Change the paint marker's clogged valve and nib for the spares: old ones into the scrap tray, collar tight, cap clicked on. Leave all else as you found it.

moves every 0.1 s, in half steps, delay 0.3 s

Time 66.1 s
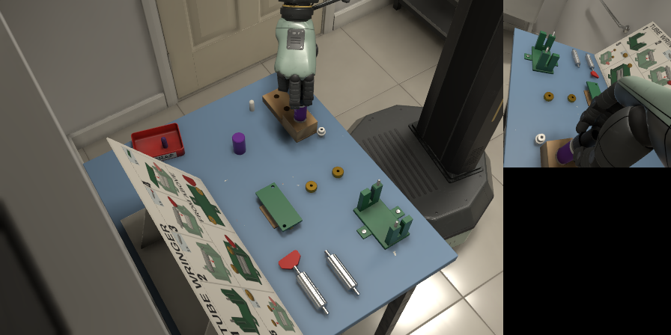C557 R517727445501600500480501402019t518536648i531573650m507575649r487552567e591692513

R500500500501560502500
R499498498501560502500t502523492m500487494
R500500500501562502500
R500500500501562502500
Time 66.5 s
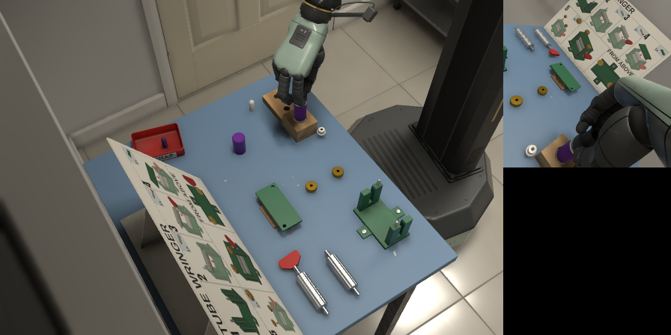C557 R517727446501600500434500425019t518536648i531573650m507575649r487552567e601694517

R502498499503562501500
R502498499502564499500
R500500500502566499500
R500500500503568501500
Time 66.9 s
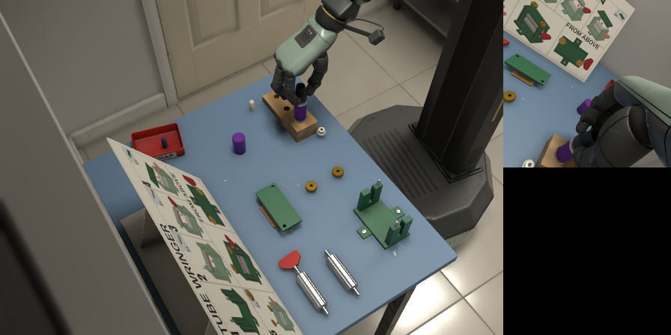C557 R516727446500600499407500463019t519536648i531573650m507574649r487552567e604694517

R500500500503572501500
R502498499502568499500
R502498499502538499500
R500498500502510499500
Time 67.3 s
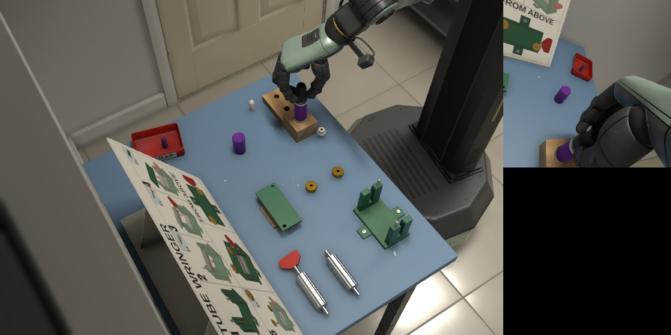C557 R516727446500600500402500520019t519536648i531573650m507575649r487552567e598693508

Rt503523492m500488495
hold
hold
R492500506496500493500
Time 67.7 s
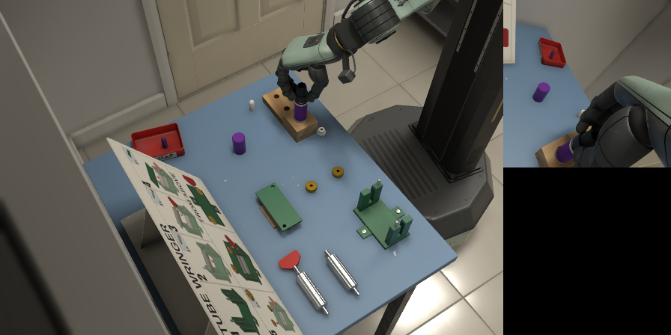C557 R516727446500600500410500543019t519536648i531573650m507574649r487552567e596692504

R483500511491496487500
R486498507493466490500
R490498499498436497500
R495498496500426500500
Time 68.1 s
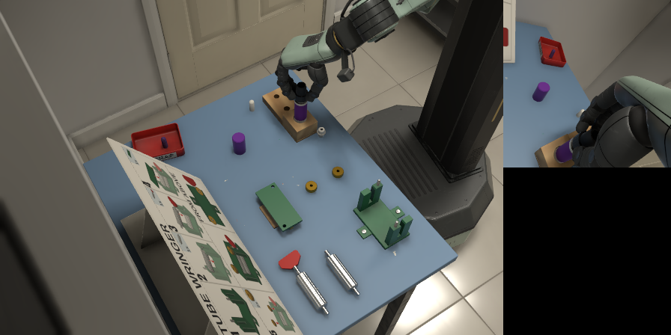C557 R515727447503600498410504543019t520536648i531573650m507574649r487552567e594692504

R497498495498428501500
R498498494498428501500
R500500493498430501500
R499500491498432501500
